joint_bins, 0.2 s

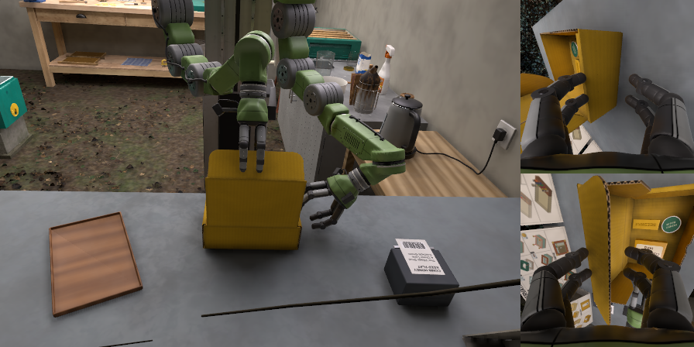R joints -35 35 39 51 32 -126 -112, 632 122 245, 44 5 -90, -89 -10 -44, 51, tips 18 -34 146, 18 33 146, -18 33 146, -18 -33 146. L joints 31 19 49 18 93 -132 -62, 555 280 62, 10 -73 -67, -6 67 -74, 61, tips 18 38 147, 18 -38 146, -18 -38 146, -18 38 147. Torso joints 727. Base. Camera 1342 165 674, -84 -2 -54, -7 100 6

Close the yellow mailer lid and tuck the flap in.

131 141 116 117 125 139 121 163 128 119 128 128 137 128 128 137 128 128 119 128 128 128 128 128 128 128 128 92 128 128 128 128 129 127 128 128 128 128 128 128 128 128 128 128
